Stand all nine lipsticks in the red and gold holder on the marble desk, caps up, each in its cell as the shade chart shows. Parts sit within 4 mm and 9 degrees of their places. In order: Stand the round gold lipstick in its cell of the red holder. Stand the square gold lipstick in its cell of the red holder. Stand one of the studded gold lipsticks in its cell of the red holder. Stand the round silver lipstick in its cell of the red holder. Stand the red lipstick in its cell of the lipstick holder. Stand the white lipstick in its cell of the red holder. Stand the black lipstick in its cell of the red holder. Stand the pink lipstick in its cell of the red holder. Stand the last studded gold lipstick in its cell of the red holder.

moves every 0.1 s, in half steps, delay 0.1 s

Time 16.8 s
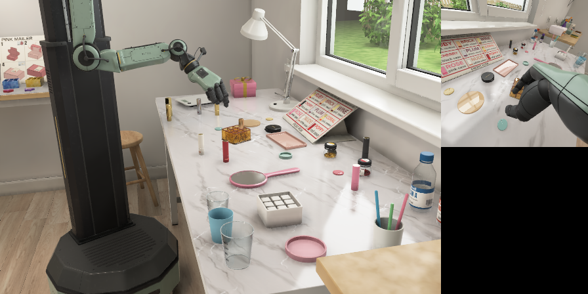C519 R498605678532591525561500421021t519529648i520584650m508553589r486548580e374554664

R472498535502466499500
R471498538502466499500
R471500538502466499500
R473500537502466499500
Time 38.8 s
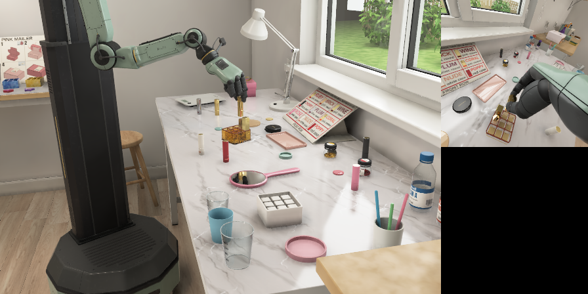C519 R516593644529593521559500419007t521537648i522571650m508554576r486552567e394554665

R500548500
R500556500
R500546500
R500532500
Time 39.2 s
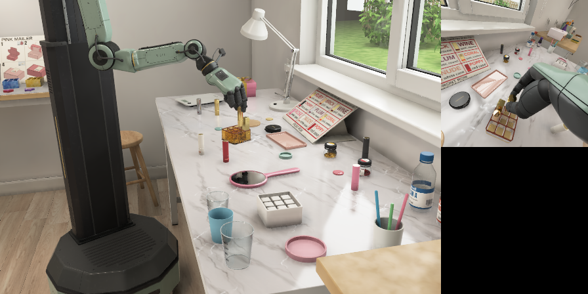C519 R516604644529593521559500419007t521537648i522571650m508554576r486552567e392554665

R500522500
R500516500
R500508500
hold
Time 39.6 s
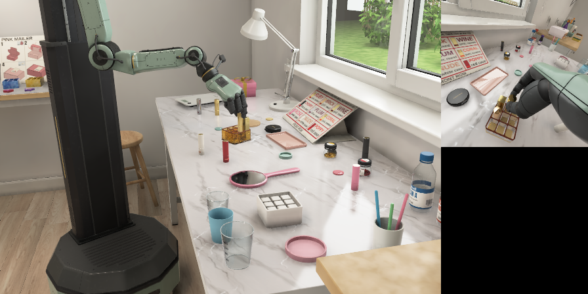C519 R516608644529593521559500419007t521537648i522571650m508554576r486552567e392554665

R498500501
hold
hold
R500506500
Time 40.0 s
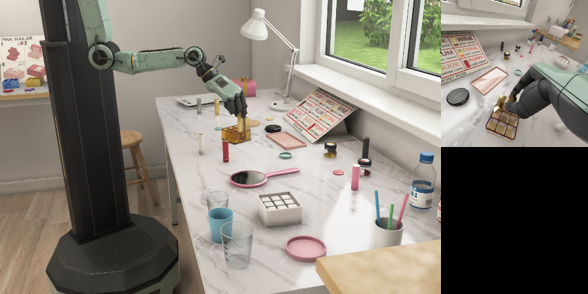C519 R516608645530593521559500419007t521537648i522571650m508554576r486552567e392554665

R500516500
R500524500
R502528499
R500526500
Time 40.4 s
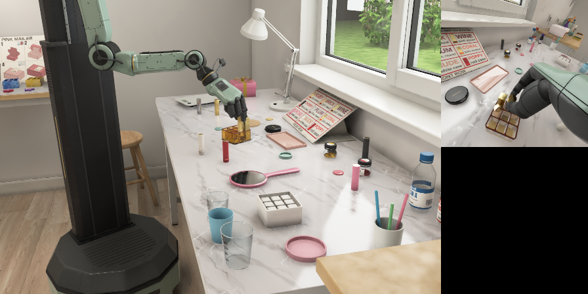C519 R516612645530593521559500419007t521537648i522571650m508554576r486552567e392554665

R500520500t501517495i502482493
R500514500t501508498i501491497
R500508500t501500500i501500500
Rt500499500i501501500
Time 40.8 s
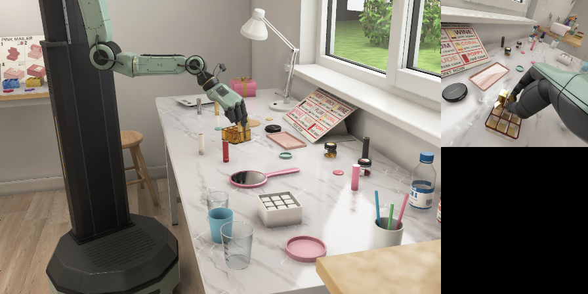C519 R516617645530593521559500419008t521536648i521571650m509554576r486552567e393554665

hold
Rt500499500i500501500
Rt500499500
Rt500497500i499503500
Rt500497500
Rt500498500i499503500m500500501r500499501
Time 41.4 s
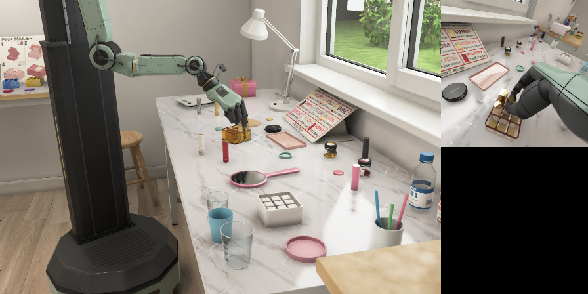C519 R516617645530593521559500419011t521534649i522573651m509554576r486552567e393554665

Rt499500500i499503500m500499506r500498506
R500492500t499502500m500499505
R500476500t499503500m499499508r500500508
R495462504t499499500i499504499m499500505r500499507
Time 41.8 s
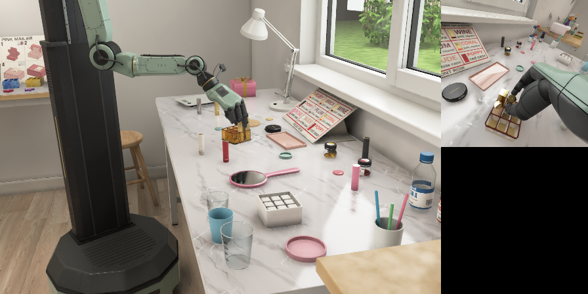C519 R516616645530593521559500419014t520532649i521578651m509553580r486550572e393554665

R492452512t499496500i499505499m500501505
R483454530502500499500m500500503r500499503
R472464548503498497500m500500503
R461478569505496496500
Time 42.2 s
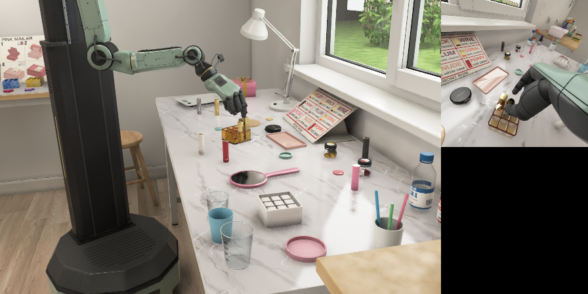C519 R514607648530593521559500419019t520530649i520582650m508553586r486549579e390554666

R455486580505496496500t500499500m500500502
R452492586505496496500
R452496588505494496500
R453500590505494496500m500500501
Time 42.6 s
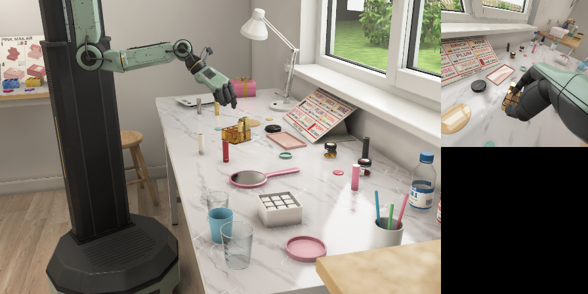C519 R504603665533591524560499420020t519529649i520583650m508553589r486549579e378554666

R453502590504494498500
R455502589503492501500
R456502591501492502500
R456502591501492502500
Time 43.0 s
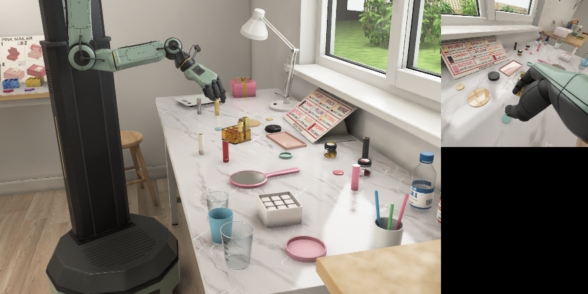C519 R495602682534590527563499422020t519529649i520583650m508552589r486549579e371553662

R456504591501492502500
R455506589500492504500
R456508591500492504500
R456512591498492505500
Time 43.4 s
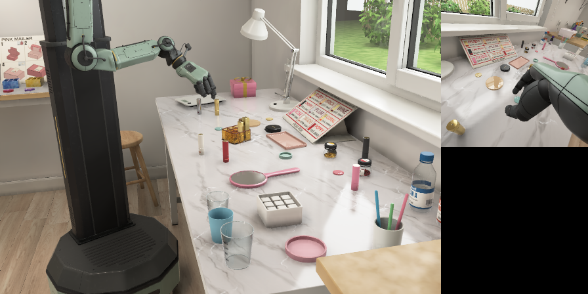C519 R484603705532591527567499426020t519529649i520583650m508552590r486549579e373553659

R456516591498492505500
R459514587498492505500
R460516580498492505500
R465514571500494504500
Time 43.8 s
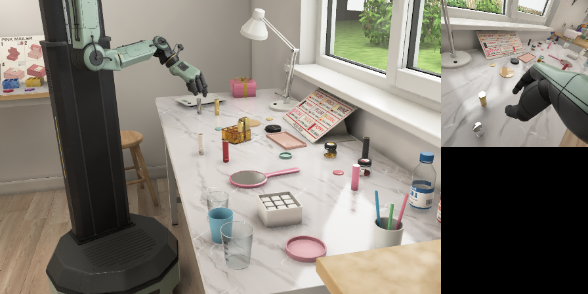C519 R474606724528592527571499429020t519529649i520583650m508552590r486549579e379554661

R472512559500496504500
R480510542
R487508528499496503500
R491504515
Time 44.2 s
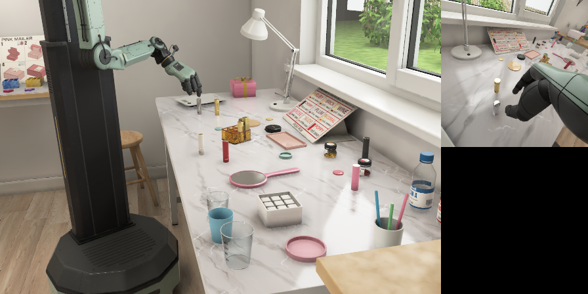C519 R468608737526593527573499431020t519529649i520583650m508552590r486549579e384554667

hold
R500500500
R502500499
hold
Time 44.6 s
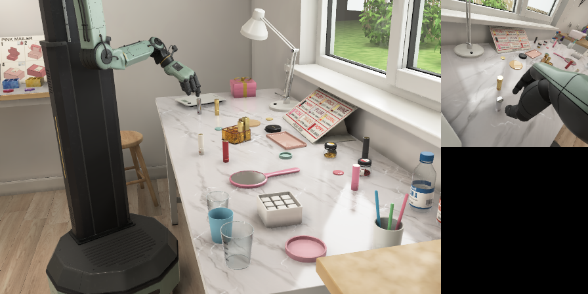C519 R466609739525593526574500432020t519529649i520583650m508552590r486549579e384554667

hold
R501502502
R509512509
R515522517t500502500
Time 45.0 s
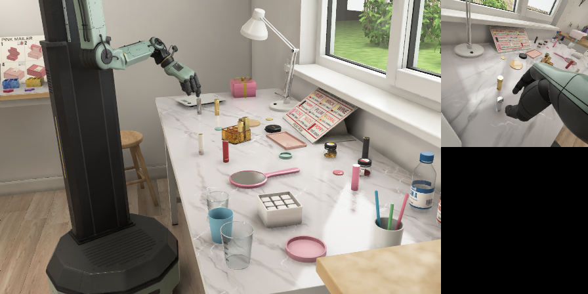C519 R467609740525593527574500433020t519529649i520583650m508552590r486549579e384554668

R519530522t500505500i500496500
R519534522
R517528518t500504500
R512520512t500504500i500496500
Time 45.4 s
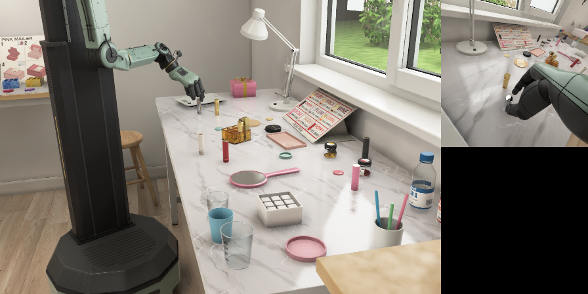C519 R471616744525593526574500433015t519533649i520580650m508552590r486549579e387554673

R505510506t500504500
R501502502t500504500i501496500
Rt500504500i501496500
Rt500504500i501496500
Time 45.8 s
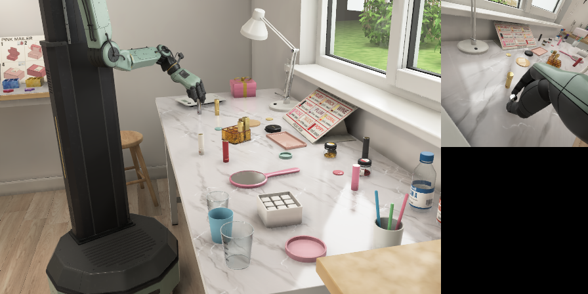C519 R472618746525593527574500433008t520537649i521577650m508552590r486549579e389554675

Rt500504500i500496500
Rt500503499i500497499
Rt501510497i501491497m500500497r500500498
Rt501516494i502484494m500499496r500500496
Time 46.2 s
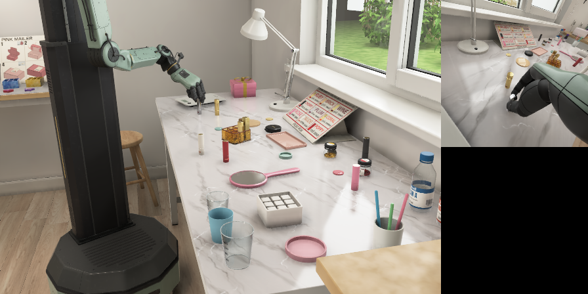C519 R472618746525593527574500433006t520539649i521575650m508553590r486549579e389554675

Rt502518494i503483494
Rt502518494i503483494m500500496r500500497
R500496500m500500496r500500497
R500484500m500500496r500500497
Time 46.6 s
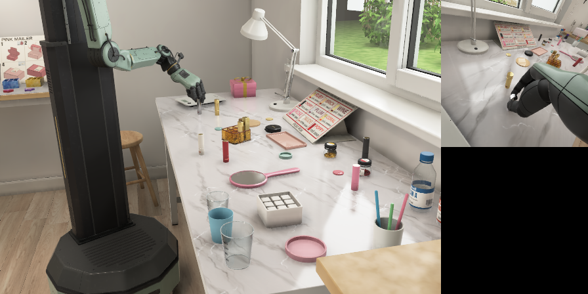C519 R472618746525593527574500433003t519540648i521573649m508552585r486549575e389554675

R501466497501502502500m500500496r500501497
R503448488502506499500m500500496r500501497
R506436471501510497500
R511434448503516497500m500500497r500501497
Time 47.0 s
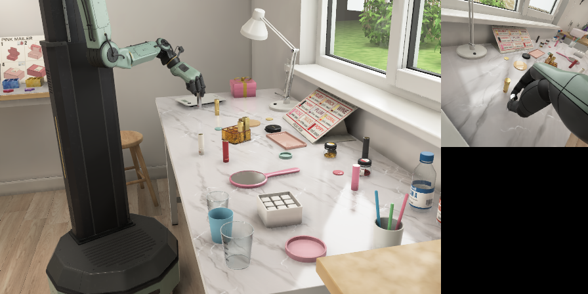C519 R473609744526593527572500430003t519541648i521573649m508552580r486550571e388554674

R518438430503522497500
R521446417503528497500m500501498r500501498
R523454412504530494500
R524464409502530495500
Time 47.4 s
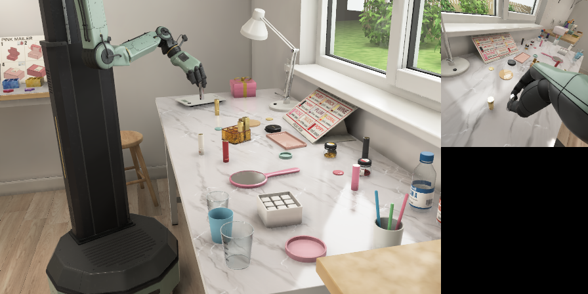C519 R477596727533591524558501419004t519541648i521573649m508553577r486551568e386554669

R525474407501530497500
R526482404499530498500
R526490404497530499500
R525494402497530499500
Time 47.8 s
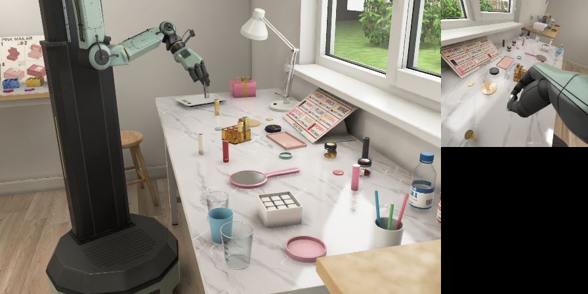C519 R482590709538590519541501409004t519541648i521573649m508553577r486551568e383554666

R527498402498530501500
R527502402497530503500
R527506402497530503500
R529508401497530503500
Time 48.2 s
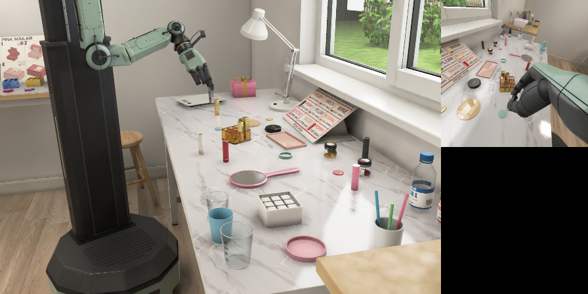C519 R488590687540591510520502402004t519541648i521573649m508553577r486551568e383554666

R529508401497528503500t504517495m500501499r500501499
R527506406497528503500
R525506411497526503500
R521506426497522503500
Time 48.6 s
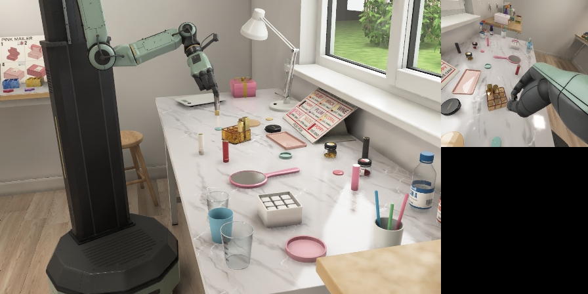C519 R495592662538593500497501400004t520540648i521573649m508554576r486552567e388554668

R517506441497518503500
R512504459498512501500
R506504475498508501500
R504500489
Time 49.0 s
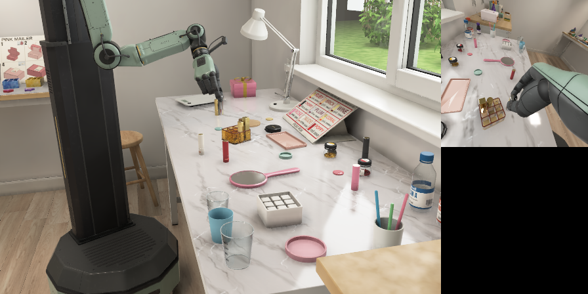C519 R498593650535593496485501401004t520540648i521573649m508554576r486552567e394554668

hold
hold
hold
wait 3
R515500500
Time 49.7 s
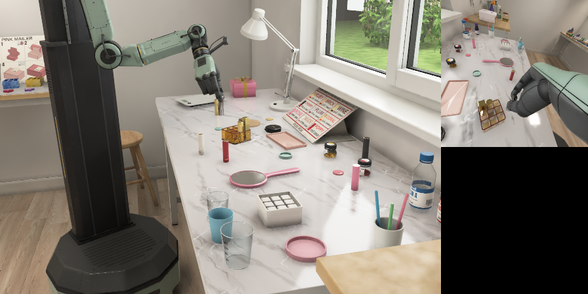C519 R498593650535593494484500401004t520540648i521573649m508554576r486552567e395554668

R532500503
R544498504
R551498505
R544502504
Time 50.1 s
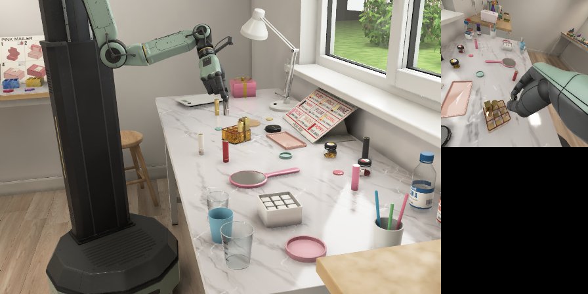C519 R504593650535593494484500401004t520540648i521573649m508554576r486552567e401553669

R529508502
R513522500
R504538500
R500546500
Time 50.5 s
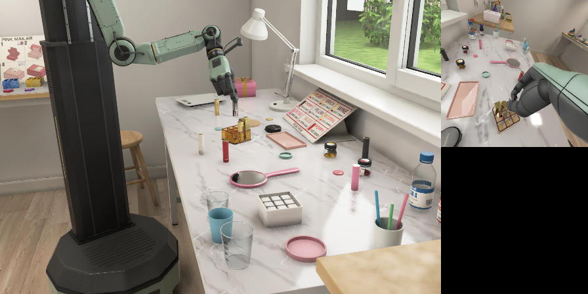C519 R511595651535594494484500401004t520540648i521573649m508554576r486552567e408551671

R500546500
R500538500
R498526501
R498518501
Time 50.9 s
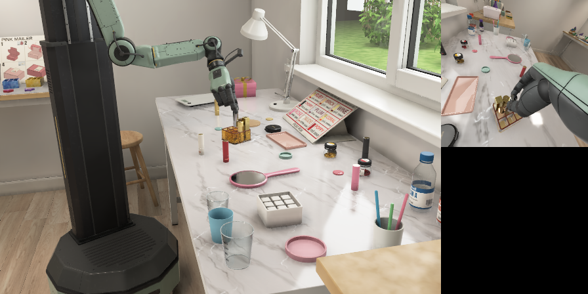C519 R512605651535593494484500401004t520540648i521573649m508554576r486552567e408551670

R500514500
R500508500
R500502500
hold
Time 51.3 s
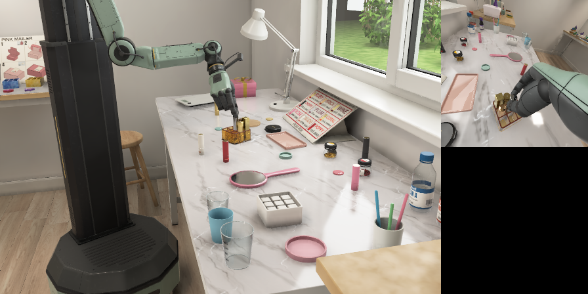C519 R512609651535593494484500401004t520540648i521573649m508554576r486552567e408551670

hold
R498510501
R496520502
R497526499
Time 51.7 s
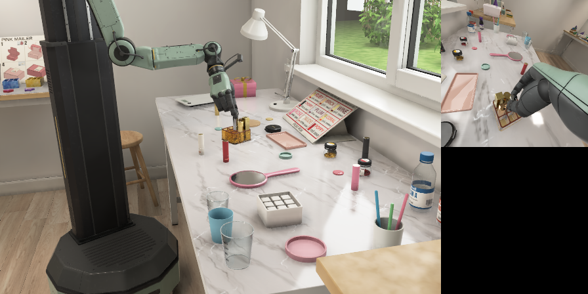C519 R511610651535593494484500401004t520540648i521573649m508554576r486552567e408551671

R500528500
R498524501
R498518501t503513496i502488496
R500512500t501505499i501496499
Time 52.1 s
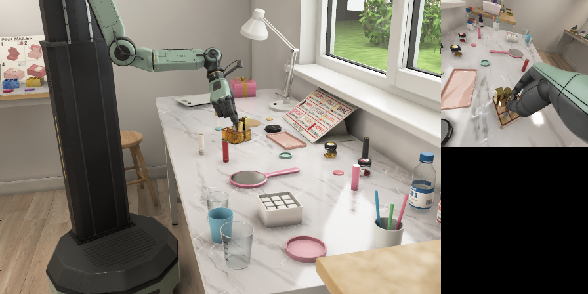C519 R511615651535593494484500401004t520540648i521573649m508554576r486552567e408551671

R500506500t500499500i500501500
hold
Rt500499500
Rt500499500i500501500
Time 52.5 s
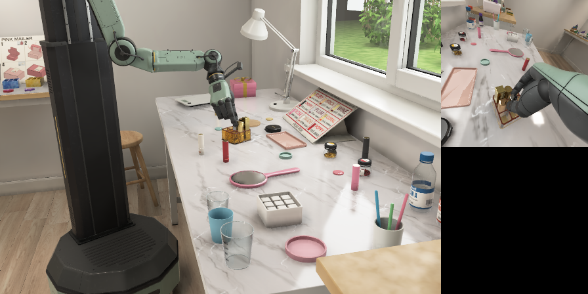C519 R511617651535593494484500401007t520538649i522575650m508554576r486552567e408551671

Rt500498500i500502500
Ri499502500
hold
Rt500498500m500499504r500498504
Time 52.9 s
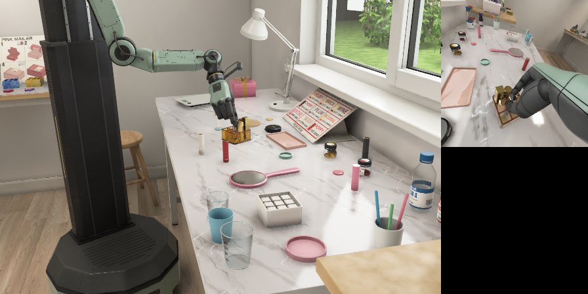C519 R511617651535593494484500401010t520537649i521577650m508554576r486552567e408551671

R499498498t500498500m500496506r500499506
R499486498t500498500m500500506r500499506
R499472498t500497500i500502500m500500504r500499507
R500458496500498500500t500494500i499506500m500500503r500499506
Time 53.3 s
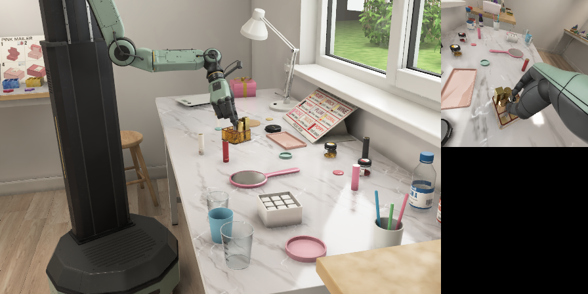C519 R511615651535593494484500401011t519535649i521578650m508552582r486550573e408551671

R497452488499496498500m500500503r500498505
R491462471500494496500
R486476451500490496500m500500503
R482488431500484496500m499500503r500500501
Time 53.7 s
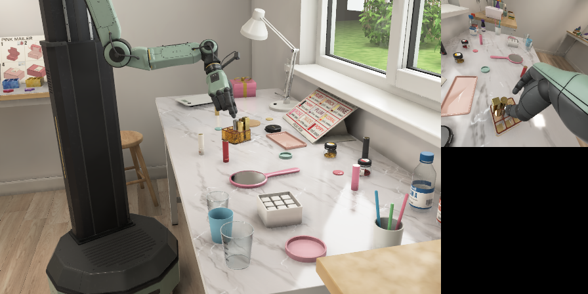C519 R510606646537593496488501401020t519529649i520583650m508552585r486548579e404552669

R478496420499482494500
R474498415497482495500m500500503
R471496414498482496500
R472494416499486498500
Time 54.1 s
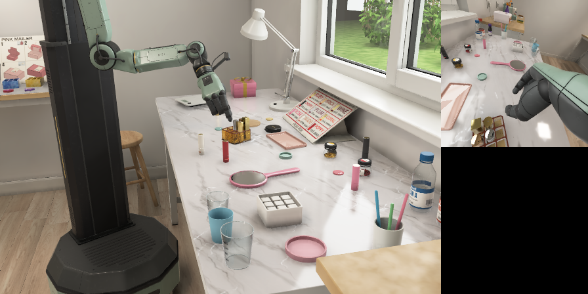C519 R505605629540592502502501400020t519529649i520584650m508552588r486548580e393554666

R472494416497488499500m500501501
R473500418498488501500
R472506420497490503500
R474512424497492503500
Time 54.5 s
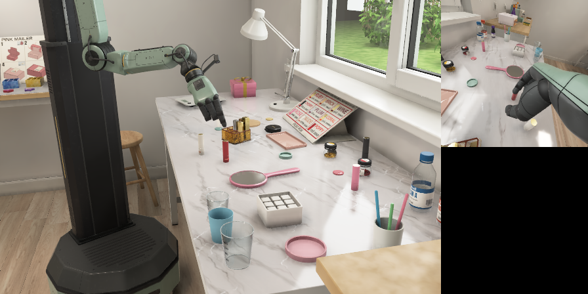C519 R499604613540592506512501401020t519529649i520584650m508552589r486548580e387554665

R477516431497492503500
R480516443497494503500
R484512457499496503500
R488510470499496503500
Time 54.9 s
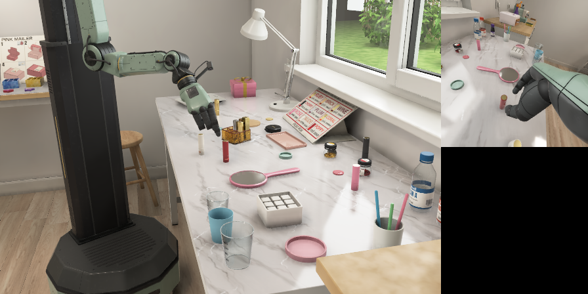C519 R493608596536593507519501402020t519529649i520584650m508553590r486548580e388554664

R493508481
hold
hold
hold
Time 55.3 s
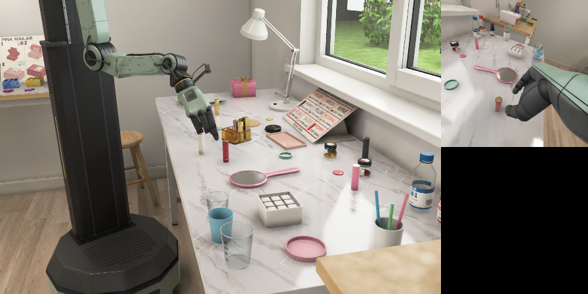C519 R492609593535593508520500402020t519529649i520584650m508552589r486548580e389554663

hold
hold
R512510503
R524522509t500501500
R531528510t500505500i500496500
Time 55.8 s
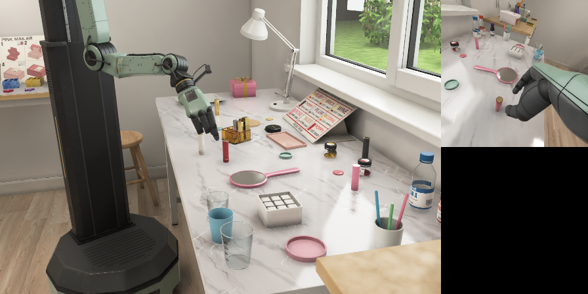C519 R493610593535593507520500402020t519529649i520584650m508553589r486548580e390554663

R533530509
R525526506t500504500
R518518505t500504500i500496500
R510510502
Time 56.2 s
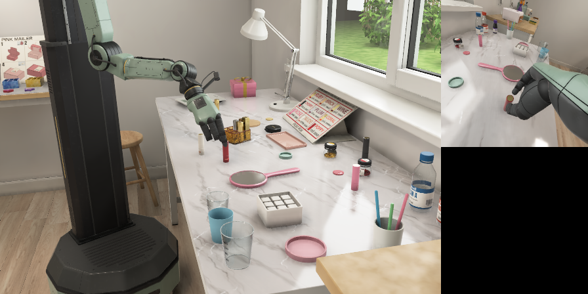C519 R500616595535593507520500402014t520533649i520581650m508553590r486548580e394554660

Rt500503500i501496500
Rt500503500i501496500
Rt500504500i501496500
Rt500504500i500496500
